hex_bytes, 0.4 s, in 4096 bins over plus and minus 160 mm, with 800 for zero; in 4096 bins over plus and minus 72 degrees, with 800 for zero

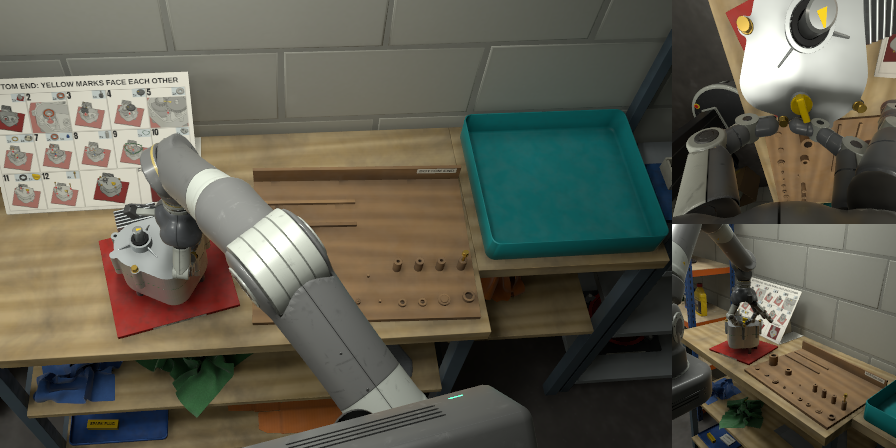R -219 1276 752, 0 100 1, 9 -1 100, 12, tips 0 -19 157, 30 123 158, 0 17 160, -30 123 159. Base. Camera 1441, 4 84 54, 100 -4 0

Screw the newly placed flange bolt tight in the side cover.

80180280D7FF7FF843FBB80084180C8008008008007C580180080C7F1800800800
